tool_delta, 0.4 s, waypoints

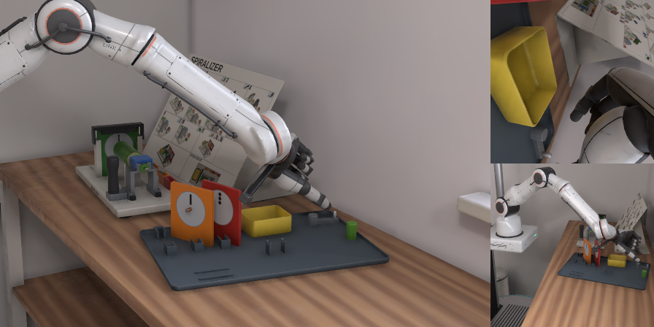R 155 561 1637, 70 64 32, -42 0 91, 48, tips 21 19 177, 22 114 178, 9 62 105, -14 57 94, -30 56 85. Base. Camera 1450, 1 29 96, 100 -2 0

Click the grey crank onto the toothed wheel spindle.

R500500500500500500491t500506500i500494500m500500500r500501500l501500500 B500500500
